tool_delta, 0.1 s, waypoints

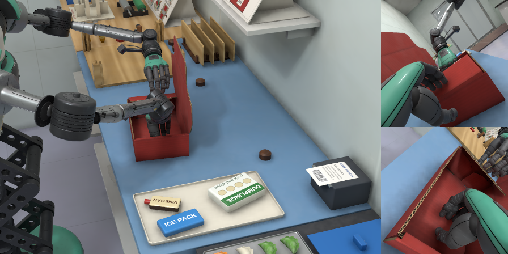R -114 958 1439, 7 100 2, -22 0 97, 22, tips 15 29 123, 21 64 124, 4 68 125, -13 69 122, -27 71 109. L -130 889 1625, 10 82 -56, -14 57 81, 52, tips 15 -13 124, 21 -81 125, 4 -79 124, -12 -81 122, -28 -83 109. Base. Camera 975, -1 53 85, 100 1 0

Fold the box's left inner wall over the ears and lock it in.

R502496520501501500504t500497501i500504501m500500500r500500500l499501500 L497486514497500500500t500499500i500501500m500498501r500500500l500501500 B500500500
